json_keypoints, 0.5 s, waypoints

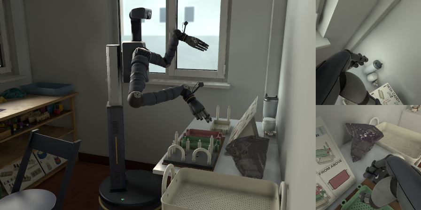R 433 -479 190, 57 -2 -82, -2 -100 1, 30, tips 15 24 124, 24 70 126, 6 69 125, -10 40 66, -21 39 59. L 539 115 584, 38 -86 -33, -85 -47 25, 96, tips 15 12 123, 21 -106 124, 4 -106 125, -13 -107 122, -28 -104 102. Base. Camera -30 -2039 690, 11 96 -25, 99 -11 0
{"right": {"points": [364.5, -477.0, 289.2, 433.1, -453.8, 190.2, 432.1, -504.0, 190.5], "thumb": [14.9, 24.2, 124.3], "index": [23.6, 69.5, 125.6], "middle": [6.2, 69.2, 125.2], "ring": [-9.7, 40.4, 66.5], "little": [-21.2, 39.3, 59.3]}, "left": {"points": [493.5, 218.9, 623.1, 490.4, 88.0, 598.6, 588.4, 142.5, 569.2], "thumb": [15.0, 12.0, 123.1], "index": [21.1, -105.6, 124.2], "middle": [4.0, -106.2, 125.3], "ring": [-12.6, -106.9, 121.5], "little": [-28.2, -104.4, 102.2]}, "base": [0.0, 0.0, 0.000]}

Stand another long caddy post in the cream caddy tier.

{"right": {"points": [329.6, -566.5, 272.6, 402.1, -560.4, 173.9, 388.7, -608.9, 173.9], "thumb": [15.0, 24.6, 124.3], "index": [23.7, 69.8, 125.1], "middle": [6.0, 68.9, 124.9], "ring": [-9.8, 40.5, 66.5], "little": [-21.0, 39.3, 59.4]}, "left": {"points": [493.4, 218.9, 622.9, 490.4, 88.0, 598.3, 588.4, 142.6, 568.9]}}
